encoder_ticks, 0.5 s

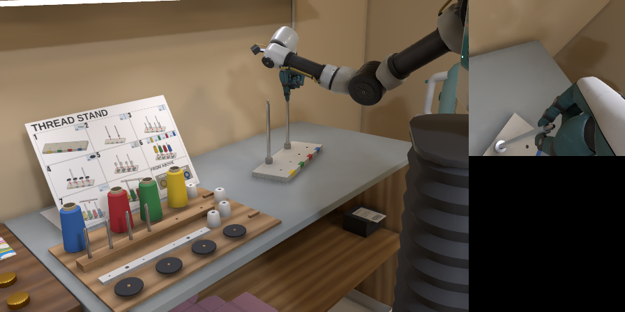R joints 44 28 62 -16 -99 72, 508 -575 213, 1 0 -100, -7 -100 0, 0, tips 13 35 124, 18 56 126, 6 44 64, -10 41 57, -22 41 51. Torso joints 452. Base. Camera 232 861 523, 30 -89 -34, -95 -30 -5
2549,2372,2755,1868,927,2863,0,13,35,124,18,56,126,6,44,64,-10,41,57,-22,41,51,452,0,0,2048

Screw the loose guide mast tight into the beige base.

2596,2353,2679,1827,901,2936,10,13,27,124,17,65,126,6,44,65,-10,41,58,-22,41,52,452,0,0,2048
